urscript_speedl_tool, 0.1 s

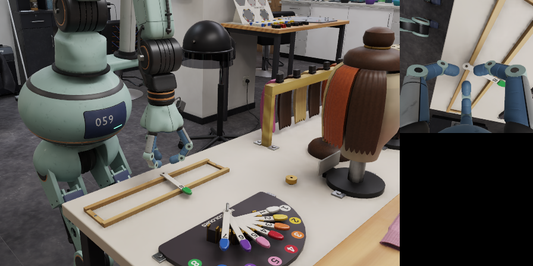R -83 408 847, 0 100 1, 57 0 -82, 28, tips 0 -22 133, 19 11 133, -19 11 133. Base. Camera 448, 0 36 93, 100 -1 0

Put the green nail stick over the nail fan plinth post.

speedl(in_tool([0.000, -0.001, 0.030, 0.00, 0.00, 0.00]), a=5)
rq_move(205)
set_thumb([0.000, 0.000, 0.000])
set_index([0.000, 0.000, 0.000])
set_middle([0.000, 0.000, 0.000])
set_base([0.000, 0.000, 0.00])
